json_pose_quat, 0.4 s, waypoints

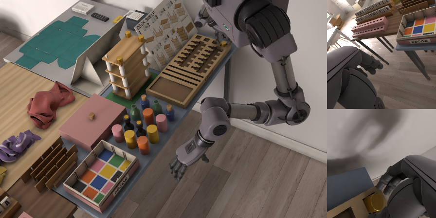R -240 -552 59, 6 13 -99, -92 40 0, 43, tips 15 18 124, 23 76 125, 5 76 125, -11 40 66, -27 38 59. L 333 301 322, -6 7 -100, -99 13 7, 96, tips 15 12 123, 26 -105 124, 5 -106 125, -16 -106 122, -40 -102 103. Base. Camera 564 931 1377, -17 -65 -75, -93 35 -9
{"right": {"position": [-0.240, -0.552, 0.059], "rotation": [0.059, -0.547, 0.834, 0.037], "gripper": 0.043, "thumb": [0.015, 0.018, 0.124], "index": [0.023, 0.076, 0.125], "middle": [0.005, 0.076, 0.125], "ring": [-0.011, 0.040, 0.066], "little": [-0.027, 0.038, 0.059]}, "left": {"position": [0.333, 0.301, 0.322], "rotation": [0.001, -0.659, 0.751, 0.047], "gripper": 0.096, "thumb": [0.015, 0.012, 0.123], "index": [0.026, -0.105, 0.124], "middle": [0.005, -0.106, 0.125], "ring": [-0.016, -0.106, 0.122], "little": [-0.040, -0.102, 0.103]}, "base": [0.000, 0.000, 0.000]}

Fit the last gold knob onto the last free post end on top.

{"right": {"position": [-0.240, -0.552, 0.051], "rotation": [0.058, -0.547, 0.834, 0.037]}}
